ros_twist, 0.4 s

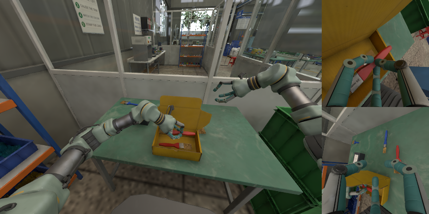R 720 -200 290, 44 64 -62, -29 -55 -78, 48, tips 0 -31 147, 28 17 147, -28 16 146. L 547 -8 129, 26 -67 -70, -3 -73 69, 8, tips 0 7 142, 14 -5 145, -14 -4 145. Base. Camera 115 16 563, 83 16 -54, 19 -98 0

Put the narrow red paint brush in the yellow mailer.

right_twist: {linear: {x: 0.098, y: 0.020, z: -0.177}, angular: {x: 0.13, y: -0.02, z: -0.46}}
right_gripper: {position: 0.048}
right_thumb: {thumb_x: 0.000, thumb_y: 0.000, thumb_z: 0.000}
right_index: {index_x: 0.000, index_y: 0.000, index_z: 0.000}
right_middle: {middle_x: 0.000, middle_y: 0.000, middle_z: 0.000}
left_twist: {linear: {x: 0.000, y: 0.000, z: 0.000}, angular: {x: 0.00, y: 0.00, z: 0.00}}
left_gripper: {position: 0.000}
left_thumb: {thumb_x: 0.000, thumb_y: 0.000, thumb_z: 0.000}
left_index: {index_x: 0.000, index_y: 0.000, index_z: 0.000}
left_middle: {middle_x: 0.000, middle_y: 0.000, middle_z: 0.000}
cmd_vel: {linear: {x: 0.000, y: 0.000}, angular: {z: 0.000}}
